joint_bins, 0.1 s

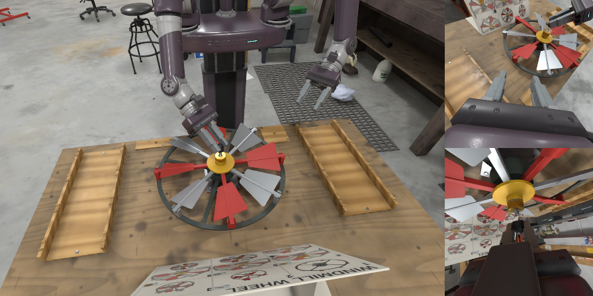R joints 7 27 72 53 107 37 36, 579 -123 158, 60 51 -62, -64 77 0, 23. L joints 24 20 56 87 92 49 21, 472 190 197, 50 -60 -62, -77 -64 0, 52. Torso joints 870. Base. Camera 1092 -181 672, -70 9 -71, 15 99 -2

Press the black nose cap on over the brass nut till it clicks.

128 130 128 127 129 128 127 0 128 128 128 128 128 128 128 140 128 128 128 128
